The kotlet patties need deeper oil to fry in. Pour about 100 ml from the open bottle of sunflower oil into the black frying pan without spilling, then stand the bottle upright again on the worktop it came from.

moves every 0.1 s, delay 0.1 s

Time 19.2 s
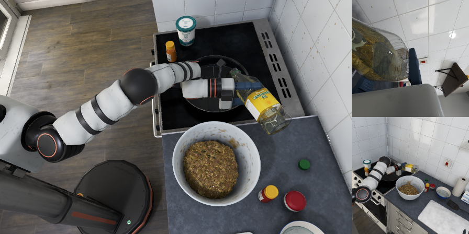C562 R552663361600497495497400507075e464615334

hold
hold
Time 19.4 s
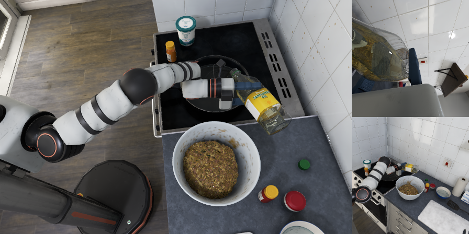C562 R552663361600497495497400507075e464615334

hold
hold
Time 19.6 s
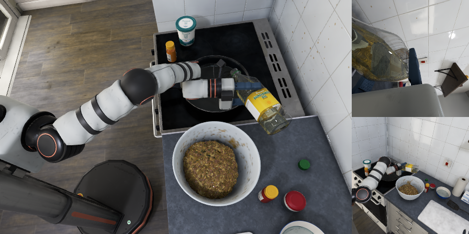C562 R553664361600497495497400507074e464615334

hold
hold
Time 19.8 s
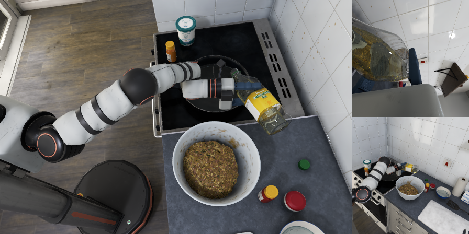C562 R553663361600497495497400507074e464615334

hold
hold
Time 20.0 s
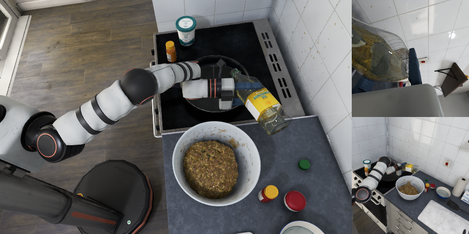C562 R553663361600497495497400507074e464615334

hold
hold
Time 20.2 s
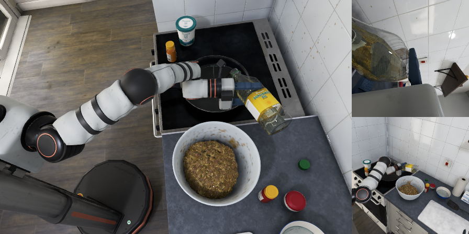C562 R553663361600497495497400507074e464615334

hold
R498497499502500500500
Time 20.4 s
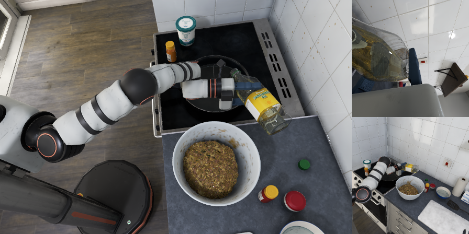C562 R553663361600497495497400507074e464615334

R499497498506500502500
R499498496509500504500
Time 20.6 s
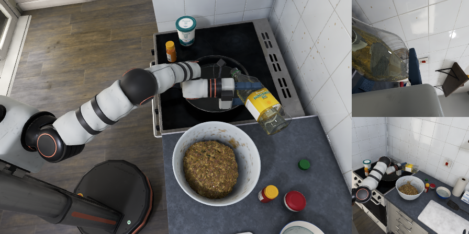C562 R553663361600498495498400504074e464615334

R499498495510500504500
R500498496512500505500
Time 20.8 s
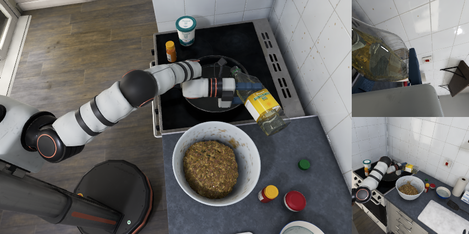C562 R553663360600502495502400496074e464614331

R500498497514500506500
R501497496516500506500
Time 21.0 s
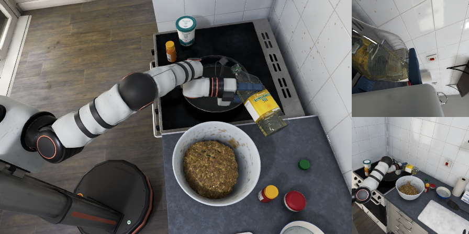C562 R553663360600508495507401486074e465613329

R502496494515501506500
R504496491514504505500
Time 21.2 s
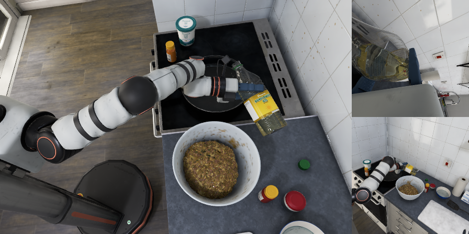C562 R554663358599515497514405471074e466611323

R505495489513507504500
R507494488513508504500
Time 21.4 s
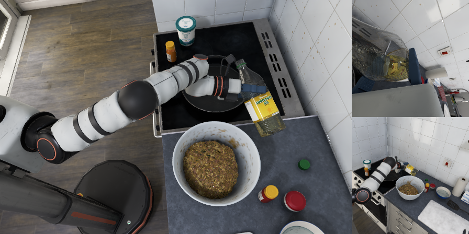C562 R556663356598520493516410460074e466611321

R508493487513509504500
R508494485513509503500
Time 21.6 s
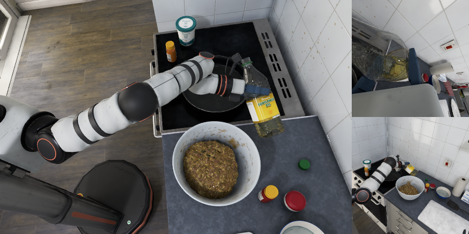C562 R558662353596525489516415449074e466611320

R508495484513509502500
R508496485513509502500
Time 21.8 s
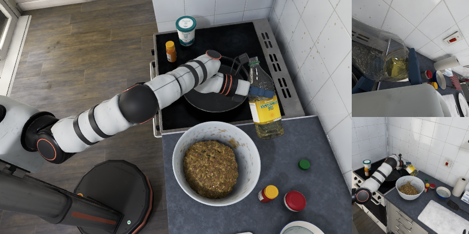C562 R560661350595529485515422439074e467611318

R508496485513509502500
R507497485513509501500
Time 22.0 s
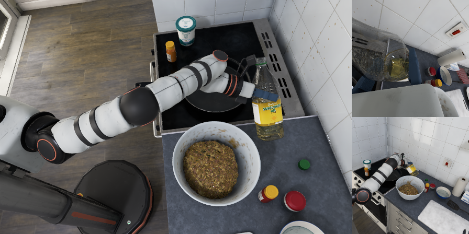C562 R563661347593533482512429430074e467612317

R506498485514509500500
R505500486514508500500
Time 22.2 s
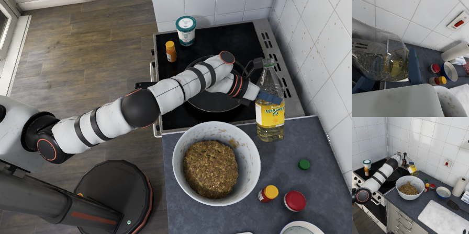C562 R565661344591536479507438422074e468613317

R505500487514508500500
R504500487514509499500
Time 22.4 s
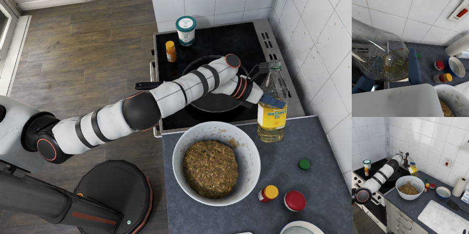C562 R566662341589540478503447415074e468614316

R504502487514509499500
R503503488514509498500
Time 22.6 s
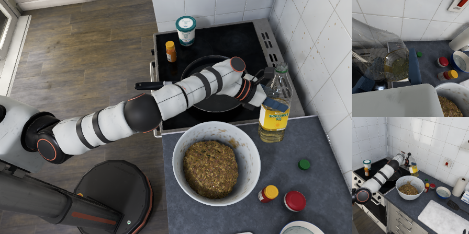C562 R567662339588541477498454411074e468615315

R503504489514509498500
R502505489514509498500
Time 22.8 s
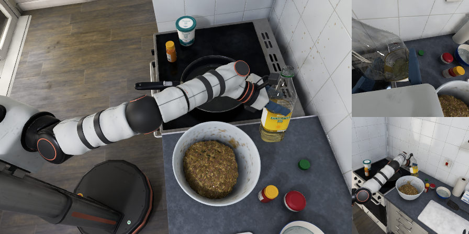C562 R569663337587543476491465407074e469616315

R501506490514509497500
R500507491514509496500
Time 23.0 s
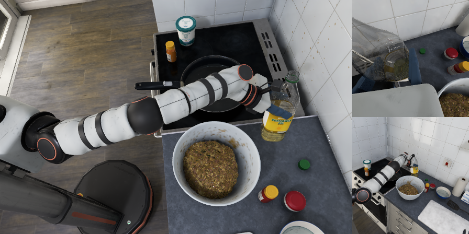C562 R570666334585545474482478404074e470618315

R501509492513509496500
R501511492511508496500
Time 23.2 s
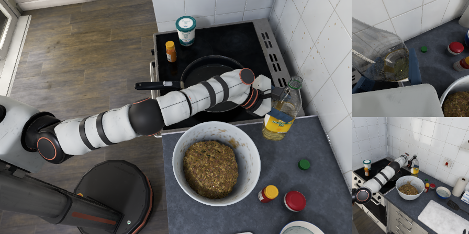C562 R570667333585546473477487404074e470618315

R501514493509507497500
R501516494506504498500
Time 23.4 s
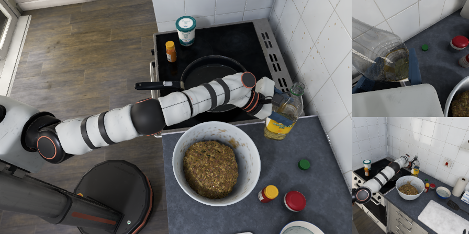C562 R571671331584546472471495404074e470620316

R500516495502502499500
R499512497
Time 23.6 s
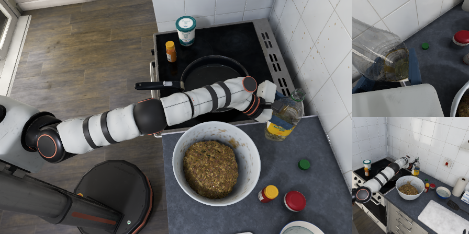C562 R572676329584546471468499405074e471624318

R498506499
hold
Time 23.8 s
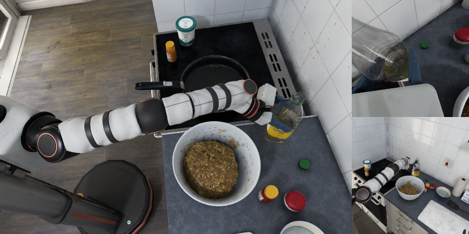C562 R573678329584546471468499405074e471625319

hold
hold
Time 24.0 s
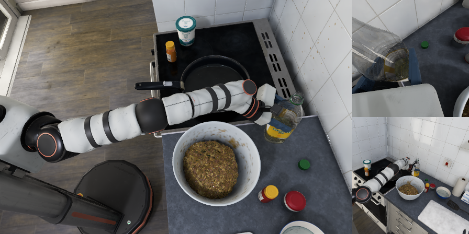C562 R572678329584546471468499405074e471625319

hold
R498500500501500501522
